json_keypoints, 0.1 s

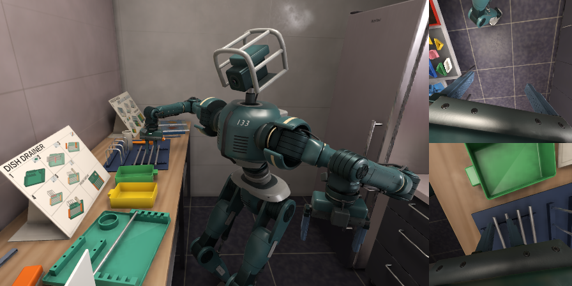R 251 -470 103, 7 -3 -100, 83 -56 7, 28. L 197 460 172, 0 0 -100, -57 82 0, 110. Base. Camera 728 644 604, -59 -72 -35, -78 62 3
{"right": {"points": [242.9, -466.8, 223.1, 230.9, -456.7, 101.8, 270.6, -483.5, 105.1]}, "left": {"points": [196.9, 460.2, 292.2, 159.8, 513.1, 172.0, 233.9, 406.3, 172.4]}, "base": [0.0, 0.0, 0.000]}

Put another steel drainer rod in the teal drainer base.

{"right": {"points": [214.6, -512.7, 223.4, 199.0, -502.3, 102.5, 239.5, -528.0, 104.6]}, "left": {"points": [196.8, 460.3, 292.0, 159.7, 513.1, 171.8, 233.8, 406.3, 172.2]}, "base": [-0.1, -0.1, 0.000]}
